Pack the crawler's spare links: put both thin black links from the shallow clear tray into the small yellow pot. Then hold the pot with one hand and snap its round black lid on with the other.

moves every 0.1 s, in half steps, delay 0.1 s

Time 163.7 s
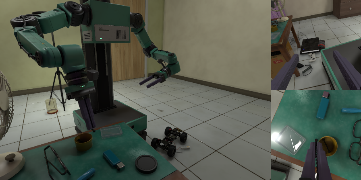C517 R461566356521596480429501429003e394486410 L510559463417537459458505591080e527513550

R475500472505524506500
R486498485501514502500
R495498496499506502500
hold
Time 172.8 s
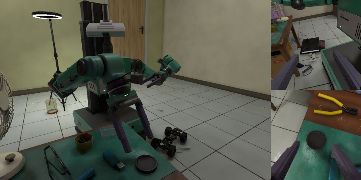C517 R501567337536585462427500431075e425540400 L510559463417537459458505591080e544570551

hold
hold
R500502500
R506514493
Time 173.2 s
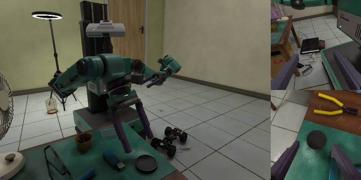C517 R501567337536585462427500431075e425540400 L510559463417537459458505591080e544570551

R515526484
R519536479
R519538479498500499500 L496500499500500500490
R513534483 L491500483500498500500
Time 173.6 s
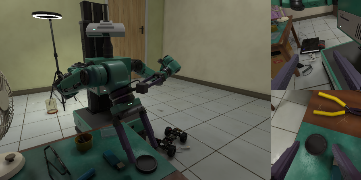C517 R505574332536585462427500431075e430541400 L510559462417537459458505591080e545570551

R507526490 L483500459500496500500
R503514497 L472500433500492500500
R502506501498500499483 L463502414500490500500e526502435
L458502402500488500500e521514416
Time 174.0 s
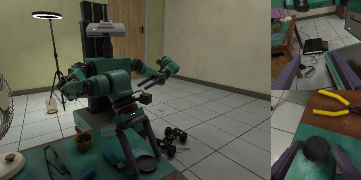C517 R506578331536585461427500431075e431543400 L504560449418538456454504589070e549569543

R498496499 L457500398502488501500e513518408
R498476499501502498500 L457500400501488498500e503516407
R497454503 L457500400501486498500e494514407
R485428508500502500500 L457500400500486500500
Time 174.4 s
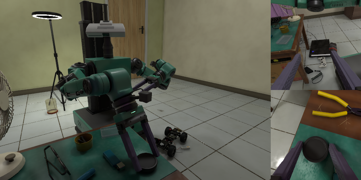C517 R506573331537584461427500432061e431541400 L495560428422539451448503585070e551572522

R469416514500502500497 L457500398500486500500
R440430526500502500500 L457500398500486500500
R416458538502502501500 L459502400500486500500
R402478542502502501500 L457502400500488500500
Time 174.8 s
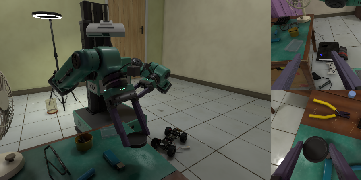C517 R494560336536584460425500433061e420538399 L487561406426539445441502581070e546573503

R401484544502502501500 L457500398500488500500
R401486544502502501500 L457500398500486500500
R404486542501502502500 L459502400500486500500
R423488535503502503500 L456504401500486500500
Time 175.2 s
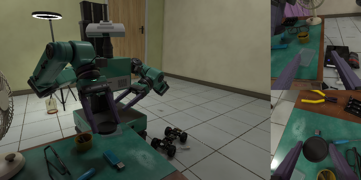C517 R474556344535584459424500435061e399540403 L478562384431540440435501576070e537569485

R446490526 L454510403500486500500
R471496514 L450522410502486501500
R490498505500500500500 L449532420502488501500
L456532439500490500500
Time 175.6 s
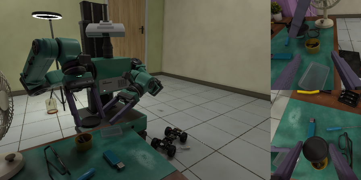C517 R466555348535585460424500435061e393540406 L467566365436541435429500571070e524564472

L468526459498492499500
L483512480498494499500
R499498502
hold
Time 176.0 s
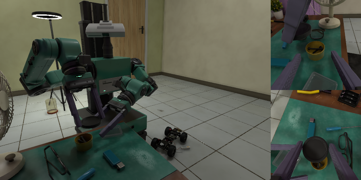C517 R466555348535585459424500435061e393540406 L463570359438541433427500568070e518563470

hold
hold
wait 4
L493506494
L486516485
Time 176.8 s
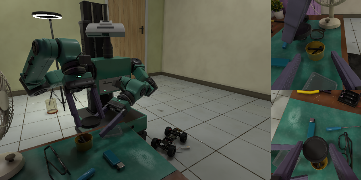C517 R466555348535585459424500435061e393540406 L462570359438541433426500568070e517563469

L481522480
L480524477
L483518480
L486512485
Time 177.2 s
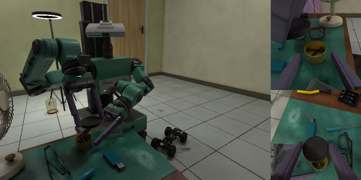C517 R466555348535585459424500435061e393540406 L458576354438541433427500568070e511561466

L490506491
L495504496
hold
hold
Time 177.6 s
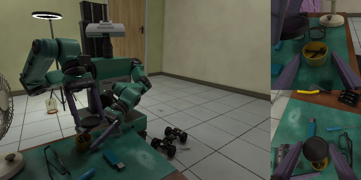C517 R466555348535585459424500435061e393540406 L457577352438541433426500568070e508560466

L501498502500500500479
hold
hold
hold
hold
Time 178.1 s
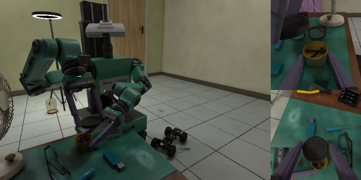C517 R466555348535585459424500435061e393540406 L457577352438541433426500568051e508560466

hold
R488512507
R473530513
R464542516
